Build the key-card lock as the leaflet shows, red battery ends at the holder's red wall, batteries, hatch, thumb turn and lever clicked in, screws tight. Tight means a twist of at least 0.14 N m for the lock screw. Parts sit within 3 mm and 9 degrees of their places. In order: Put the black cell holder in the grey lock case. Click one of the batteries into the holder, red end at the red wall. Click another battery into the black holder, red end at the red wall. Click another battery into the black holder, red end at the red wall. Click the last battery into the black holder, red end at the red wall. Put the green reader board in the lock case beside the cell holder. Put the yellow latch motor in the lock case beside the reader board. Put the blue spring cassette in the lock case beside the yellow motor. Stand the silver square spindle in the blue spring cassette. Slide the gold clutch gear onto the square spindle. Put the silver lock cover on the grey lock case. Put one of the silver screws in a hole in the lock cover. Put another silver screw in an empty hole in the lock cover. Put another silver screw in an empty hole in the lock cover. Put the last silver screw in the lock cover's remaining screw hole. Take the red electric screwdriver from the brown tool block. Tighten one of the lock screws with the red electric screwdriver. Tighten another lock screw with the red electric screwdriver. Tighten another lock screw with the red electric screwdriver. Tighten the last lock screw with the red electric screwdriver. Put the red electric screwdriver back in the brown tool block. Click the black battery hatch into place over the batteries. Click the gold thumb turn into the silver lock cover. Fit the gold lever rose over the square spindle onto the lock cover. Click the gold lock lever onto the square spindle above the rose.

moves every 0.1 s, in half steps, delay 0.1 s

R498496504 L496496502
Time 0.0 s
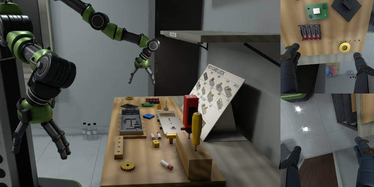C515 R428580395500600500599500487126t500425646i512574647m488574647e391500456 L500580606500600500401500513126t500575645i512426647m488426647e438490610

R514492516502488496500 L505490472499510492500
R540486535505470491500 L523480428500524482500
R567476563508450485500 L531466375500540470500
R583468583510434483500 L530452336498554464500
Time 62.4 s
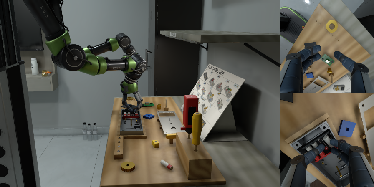C515 R489600534519598493591479463012t500485645i512514647m488515646e429525477 L487573601499600500579501562031t500525646i512477647m488477647e393535562

R497522494t500504499i500496499m500497499
R495526493t500503499
R493528493500500502500
R491528491t500502499i500497499m500498501
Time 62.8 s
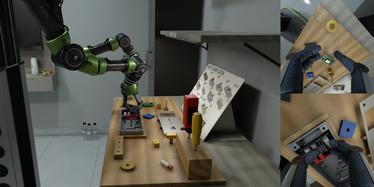C515 R490602534520598493590478463006t500490644i512513646m488512643e429525478 L487572601499600500579501562031t500525646i512477647m488477647e394535562

hold
Rm500503503
Rt500502499i500495499m500503503
R495518493i500494499
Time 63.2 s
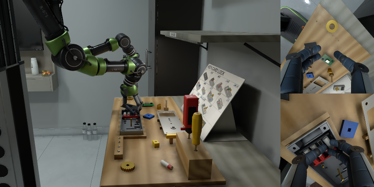C515 R490602533521598493590478463003t500491643i512514645m488506642e429525477 L487573601499600500579501562031t500525646i512477647m488477647e394535563

Rt500503499i500493499m500502502
Rt500503499
Rt500503499i500492499m500502502
Rt500503499i500492498
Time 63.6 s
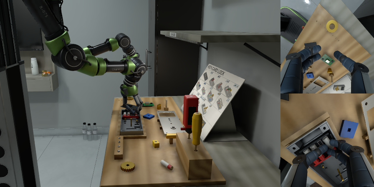C515 R490602533521598493590478463000t500493642i512514645m488505642e429525477 L487572601499600500579501562031t500525646i512477647m488477647e394535563

hold
R493518493
hold
R493522491
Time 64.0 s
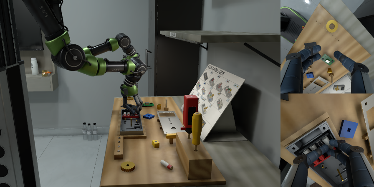C515 R490602533521597493590478463000t500494642i512513645m488504642e429525477 L487572601499600500579501562031t500525646i512477647m488477647e394535563

R491524491
R491526491
R491528491
hold
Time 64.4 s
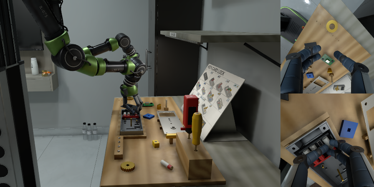C515 R490603533522597493590477463000t500494642i512513645m488504642e429525477 L487572601499600500579501562031t500525646i512477647m488477647e394535563

hold
hold
hold
hold
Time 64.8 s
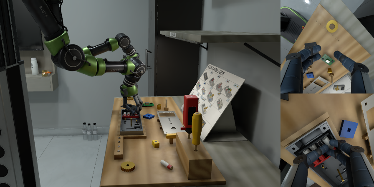C515 R490603533522597493590477463000t500494642i512514645m488504642e429525477 L487572601499600500579501562031t500525646i512477647m488477647e394535563

hold
R491530489
R491532489
R491534489
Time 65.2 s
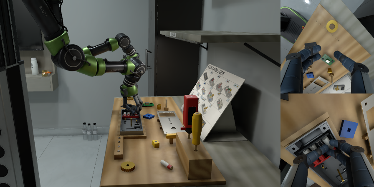C515 R490603533522597493590477463000t500494642i512514645m488504642e428525477 L487572601499600500579501562031t500525646i512477647m488477647e394535563

R492536487
hold
R492536487
hold
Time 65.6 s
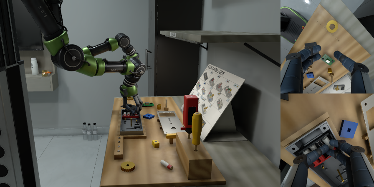C515 R490603533523597494590477463000t500495642i512514645m488503642e428526477 L486572601499600500579500562031t500525646i512477647m488477647e394535563

hold
hold
hold
hold
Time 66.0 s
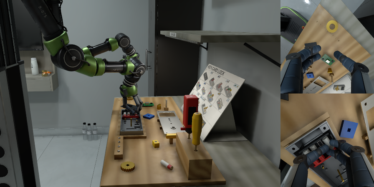C515 R490603533523597494590476463000t500495642i512514645m488503642e428526477 L486572601499600500579501562031t500525646i512477647m488477647e394535563

hold
hold
hold
hold
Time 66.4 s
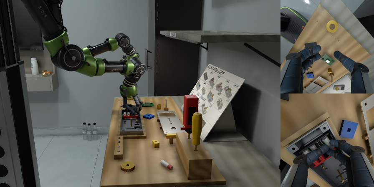C515 R490603533523597494590476463000t500495642i512514645m488503642e428526477 L486572601499600500579501562031t500525646i512477647m488477647e394535563

hold
hold
hold
hold
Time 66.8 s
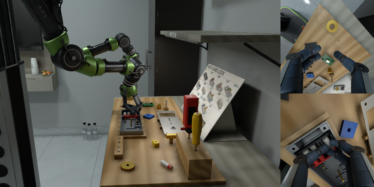C515 R490603533523597494590476463000t500495642i512514645m488503642e428526477 L486572601499600500579501562031t500525646i512477647m488477647e394535563

hold
hold
hold
hold
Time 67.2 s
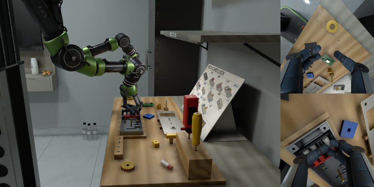C515 R490603533523597494590476463000t500495642i512514645m488503642e428526477 L486572601499600500579501562031t500525646i512477647m488477647e394535563

hold
hold
hold
hold
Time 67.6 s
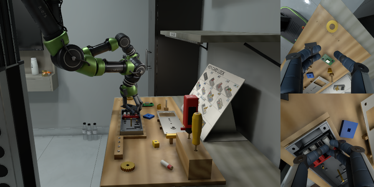C515 R490603533523597494590476463000t500495642i512514645m488503642e428526477 L486572601499600500579501562031t500525646i512477647m488477647e394535563

hold
hold
hold
hold
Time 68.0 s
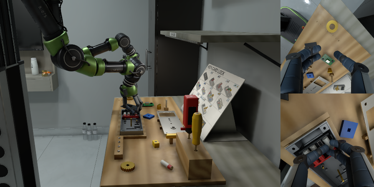C515 R490603533523597494590476463000t500495642i512514645m488503642e428526477 L486572601499600500579501562031t500525646i512477647m488477647e394535563

hold
hold
hold
hold
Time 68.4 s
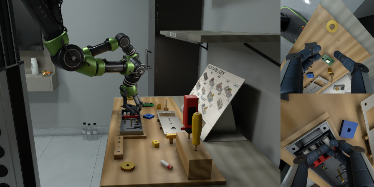C515 R490603533523597494590476463000t500495642i512514645m488503642e428526477 L486572601499600500579501562031t500525646i512477647m488477647e394535563

hold
hold
hold
hold
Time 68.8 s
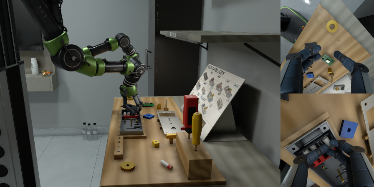C515 R490603533523597494590476463000t500495642i512514645m488503642e428526477 L486572601499600500579501562031t500525646i512477647m488477647e394535563

hold
hold
hold
hold
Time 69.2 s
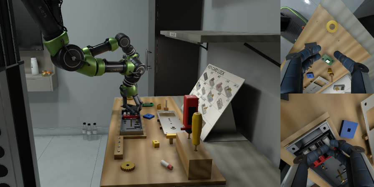C515 R490603533523597494590476463000t500495642i512514645m488503642e428526477 L486572601499600500579501562031t500525646i512477647m488477647e394535563

hold
hold
hold
hold
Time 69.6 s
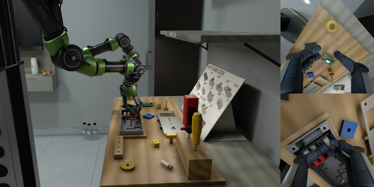C515 R490603533523597494590476463000t500495642i512514645m488503642e428526477 L486572601499600500579501562031t500525646i512477647m488477647e394535563

hold
hold
hold
hold
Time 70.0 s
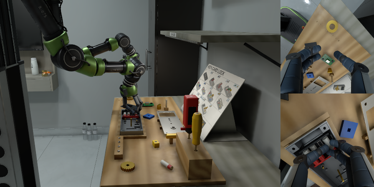C515 R490603533523597494590476463000t500495642i512514645m488503642e428526477 L486572601499600500579501562031t500525646i512477647m488477647e394535563

hold
hold
hold
hold
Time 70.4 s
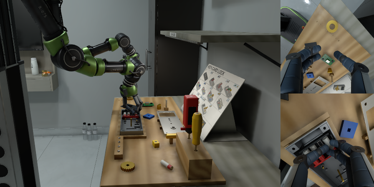C515 R490603533523597494590476463000t500495642i512514645m488503642e428526477 L486572601499600500579501562031t500525646i512477647m488477647e394535563

hold
hold
hold
hold
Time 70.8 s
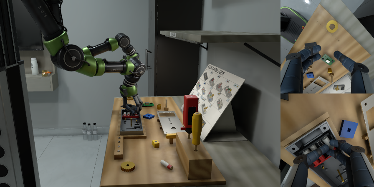C515 R490603533523597494590476463000t500495642i512514645m488503642e428526477 L486572601499600500579501562031t500525646i512477647m488477647e394535563

hold
hold
hold
hold
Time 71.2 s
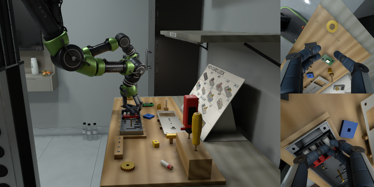C515 R490603533523597494590476463000t500495642i512514645m488503642e428526477 L486572601499600500579501562031t500525646i512477647m488477647e394535563

hold
hold
hold
hold
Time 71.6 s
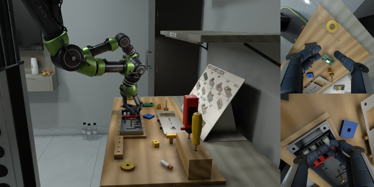C515 R490603533523597494590476463000t500495642i512514645m488503642e428526477 L486572601499600500579501562031t500525646i512477647m488477647e394535563

hold
hold
hold
hold
